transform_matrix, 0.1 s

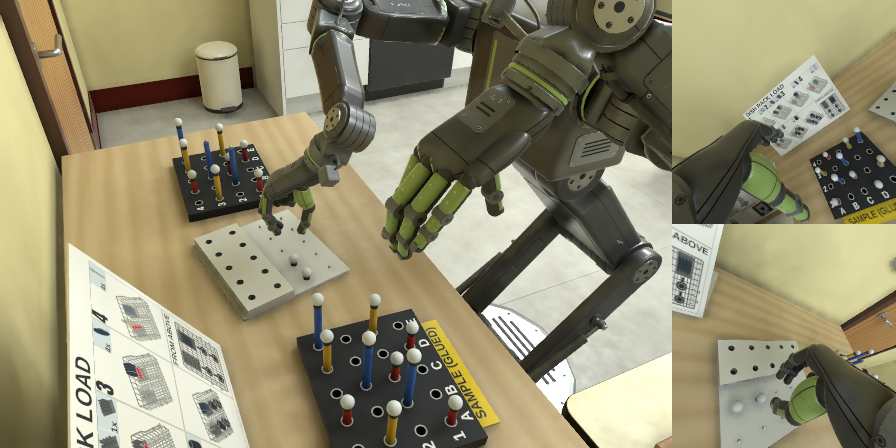R 535 3 99, -1 0 -100, 87 -49 -1, 26, tips 15 26 124, 23 67 125, 7 67 125, -10 40 66, -21 39 60. L 477 370 359, 0 0 -100, -100 0 0, 96, tips 15 12 123, 21 -106 124, 4 -106 125, -13 -107 122, -28 -104 102. Base. Camera 737 717 678, -30 -73 -61, -93 38 0
right matrix: 0.491 0.871 -0.014 0.535 0.871 -0.491 -0.004 0.003 -0.010 -0.010 -1.000 0.099; gripper: 0.026; thumb: 0.015 0.026 0.124; index: 0.023 0.067 0.125; middle: 0.007 0.067 0.125; ring: -0.010 0.040 0.066; little: -0.021 0.039 0.060
left matrix: 0.000 -1.000 -0.002 0.477 -1.000 0.000 0.000 0.370 0.000 0.002 -1.000 0.359; gripper: 0.096; thumb: 0.015 0.012 0.123; index: 0.021 -0.106 0.124; middle: 0.004 -0.106 0.125; ring: -0.013 -0.107 0.122; little: -0.028 -0.104 0.102
base: 0.000 0.000 0.000

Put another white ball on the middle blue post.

right matrix: 0.490 0.871 -0.013 0.524 0.872 -0.490 -0.001 0.040 -0.007 -0.011 -1.000 0.075; thumb: 0.015 0.027 0.124; little: -0.021 0.040 0.059
left matrix: 0.000 -1.000 -0.003 0.477 -1.000 0.000 0.001 0.370 -0.001 0.003 -1.000 0.359
